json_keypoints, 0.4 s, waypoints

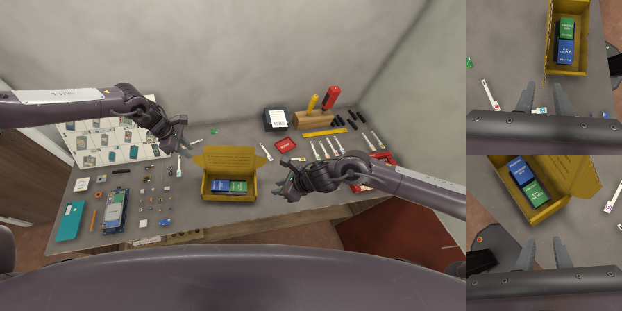R 390 -158 946, 23 38 -89, 86 -51 0, 28. L 521 168 987, -2 -42 -91, -100 4 0, 29. Base. Head 0 57. Camera 124 -1 1580, 54 0 -84, 0 -100 0
{"right": {"points": [362.6, -204.1, 1053.8, 369.7, -145.9, 946.3, 411.1, -170.4, 946.5]}, "left": {"points": [523.3, 218.8, 1095.3, 496.5, 169.1, 986.6, 545.5, 167.3, 986.4]}, "base": [0.0, 0.0, 0.000], "head": [0.000, 1.000]}

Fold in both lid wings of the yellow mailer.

{"right": {"points": [508.7, -189.3, 1093.9, 485.9, -137.9, 985.2, 534.0, -139.3, 985.1]}, "left": {"points": [520.0, 219.9, 1093.7, 493.5, 170.0, 985.0, 542.5, 168.6, 984.7]}, "base": [0.1, -0.1, 0.000], "head": [0.002, 1.000]}
